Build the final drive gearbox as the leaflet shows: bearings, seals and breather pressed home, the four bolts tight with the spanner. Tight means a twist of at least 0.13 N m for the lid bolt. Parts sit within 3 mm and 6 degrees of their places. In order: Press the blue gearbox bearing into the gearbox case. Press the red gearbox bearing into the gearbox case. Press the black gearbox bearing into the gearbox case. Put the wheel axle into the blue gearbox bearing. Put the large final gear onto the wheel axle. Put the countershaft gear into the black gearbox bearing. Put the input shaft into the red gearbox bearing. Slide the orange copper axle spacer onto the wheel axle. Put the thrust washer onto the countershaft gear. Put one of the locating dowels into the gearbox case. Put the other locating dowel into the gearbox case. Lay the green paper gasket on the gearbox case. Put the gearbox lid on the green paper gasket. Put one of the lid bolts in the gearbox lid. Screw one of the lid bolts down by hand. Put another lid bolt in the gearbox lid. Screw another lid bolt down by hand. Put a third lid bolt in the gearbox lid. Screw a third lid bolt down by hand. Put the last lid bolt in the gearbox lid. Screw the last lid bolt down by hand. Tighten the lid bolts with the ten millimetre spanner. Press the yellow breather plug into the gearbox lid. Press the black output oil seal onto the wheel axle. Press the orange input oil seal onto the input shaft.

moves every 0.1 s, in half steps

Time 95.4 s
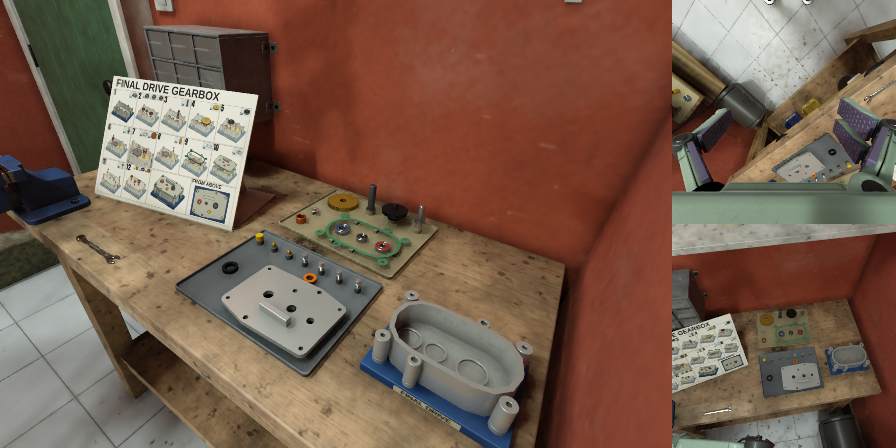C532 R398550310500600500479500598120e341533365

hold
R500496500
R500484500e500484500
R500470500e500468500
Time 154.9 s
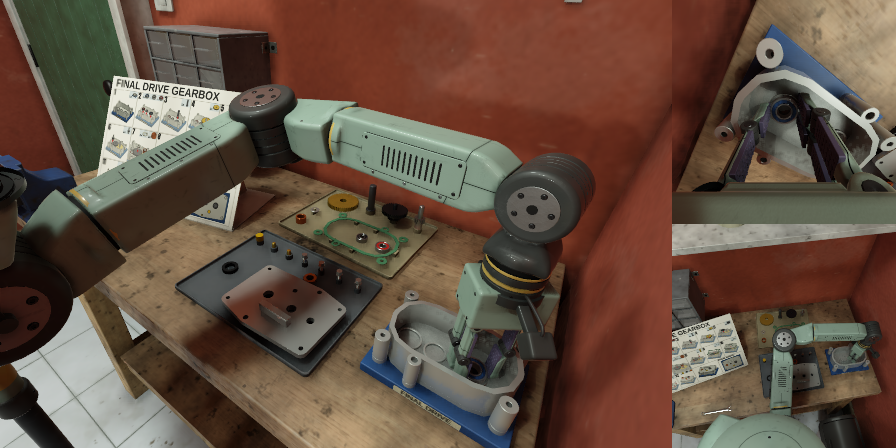C532 R552593317500600500400500501034e480535371

R500508503500492500500
R500508503500496500500
R500508503500504500500
R501508501500508500500
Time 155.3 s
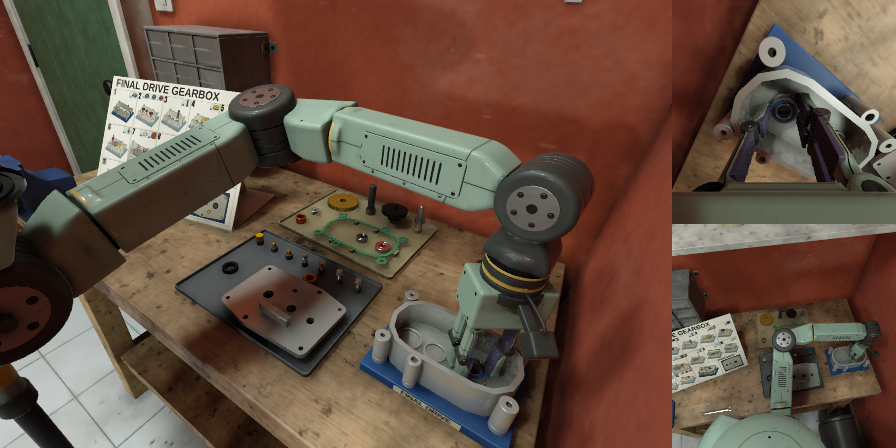C532 R552593317500600500400500499034e480535371

R500508500
R499508501501496501500
R500508503500492500500
R501508501500496500500
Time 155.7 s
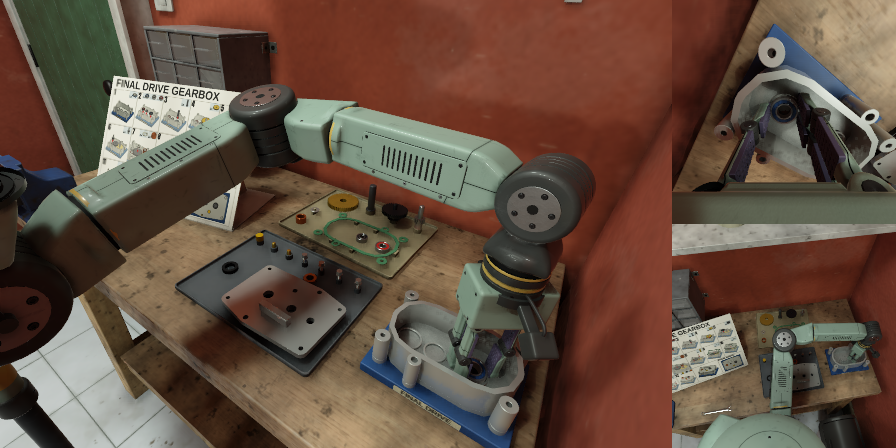C532 R552593317500600500400500498034e480535371

R499508501500504500500
R499508501500508500500
hold
R499508504500498500500
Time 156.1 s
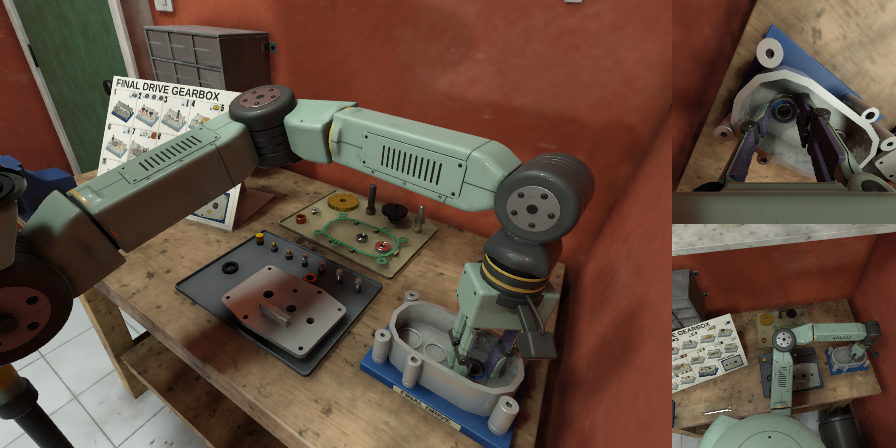C532 R552593317500600500400500501034e480535371

R499508504501494501500
R501508504501494501500
R501508504500500500500
R499508504500506500500
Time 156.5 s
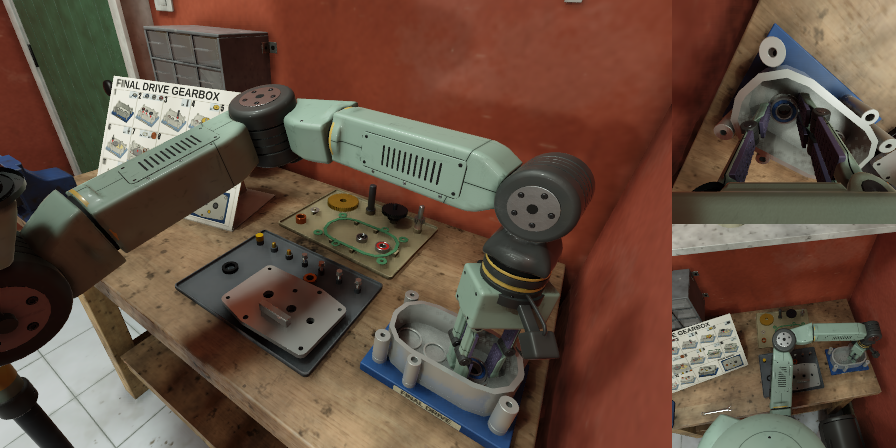C532 R552593317500600500400500499034e480535371

hold
hold
R500500500500500500500
hold
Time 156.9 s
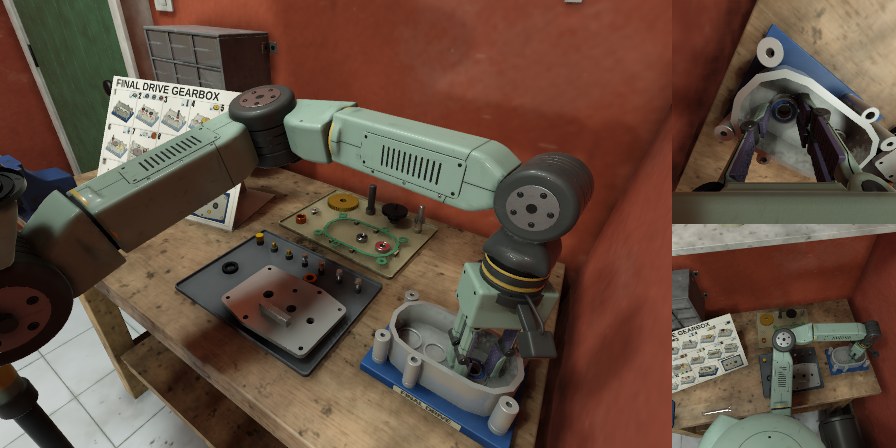C532 R552593317500600499400500500034e480535372

hold
hold
R500500500500500500514
R500500500500500500507
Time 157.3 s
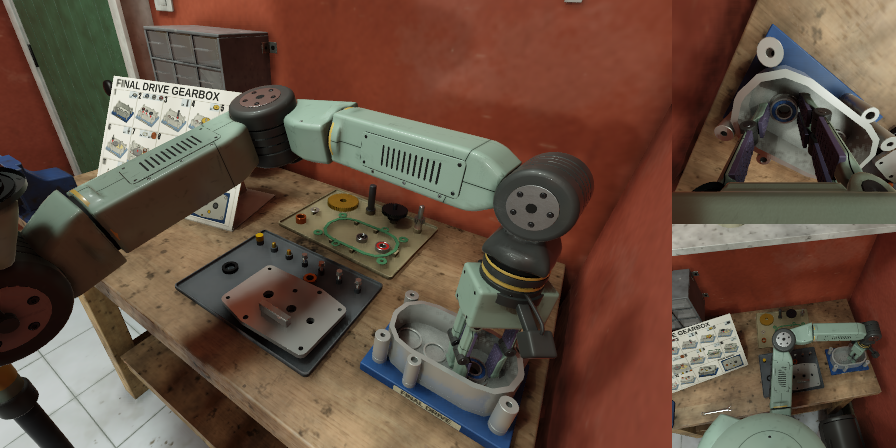C532 R552593317500600499400500500038e480535372

hold
hold
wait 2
R500500503
R500500503501498501500
